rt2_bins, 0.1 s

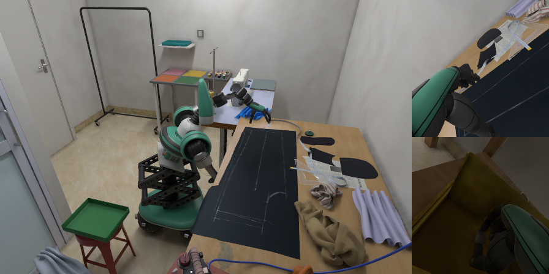R 685 -400 303, 0 0 -100, 96 -28 0, 13, tips 17 27 106, 17 66 108, 6 44 67, -10 41 60, -22 40 54. L 582 -160 979, 15 -9 -98, -85 50 -17, 96, tips 15 12 123, 21 -106 124, 4 -106 125, -13 -107 122, -28 -104 102. Base. Camera -69 -1518 1731, 18 84 -51, 98 -22 -1

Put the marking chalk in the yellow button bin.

0 128 128 127 128 128 128 228 128 128 128 128 128 128 128 128 128 128 128 128 128 128 128 128 128 128 128 128 128 0 128 128 128 128 128 128 128 128 128 128 128 128 128 128 128 128 128 128
